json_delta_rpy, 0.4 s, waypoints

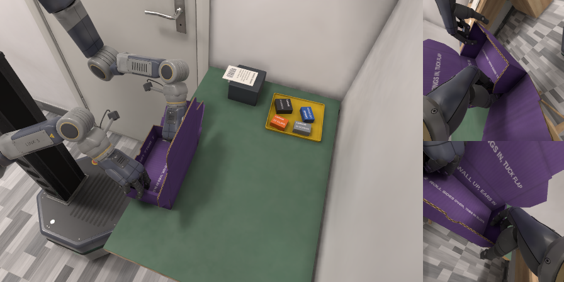R 463 -115 868, 6 -19 -98, 100 2 6, 48, tips 15 -5 124, 21 74 126, 3 42 65, -6 69 125, -21 37 55. L 513 89 840, 30 9 -95, -2 100 8, 0, tips 15 -37 124, 21 -50 126, 4 -49 125, -11 -47 119, -27 -48 108. Base. Camera 778 -391 1605, -19 56 -81, 94 35 2

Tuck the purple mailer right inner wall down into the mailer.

{"right": {"position": {"x": -2.5, "y": 1.1, "z": 42.2}, "rotation": {"roll": 9.7, "pitch": 3.8, "yaw": 0.4}, "thumb": {"thumb_x": 0.1, "thumb_y": -0.1, "thumb_z": 0.0}, "index": {"index_x": 0.3, "index_y": 0.0, "index_z": -0.5}, "middle": {"middle_x": 2.6, "middle_y": -1.2, "middle_z": -1.8}, "ring": {"ring_x": 0.3, "ring_y": -0.5, "ring_z": -0.5}, "little": {"little_x": 0.5, "little_y": -0.7, "little_z": 0.6}}, "left": {"position": {"x": -0.8, "y": 0.1, "z": -8.1}, "rotation": {"roll": 0.4, "pitch": 0.6, "yaw": -0.3}, "thumb": {"thumb_x": -0.2, "thumb_y": -28.2, "thumb_z": -13.0}, "index": {"index_x": -2.0, "index_y": 21.8, "index_z": -10.9}, "middle": {"middle_x": 0.4, "middle_y": 2.0, "middle_z": -1.1}, "ring": {"ring_x": -1.0, "ring_y": -2.1, "ring_z": 1.0}, "little": {"little_x": -0.6, "little_y": 0.2, "little_z": 0.3}}, "base": {"forward": -0.1, "left": 0.0, "turn_left": 0.0}}
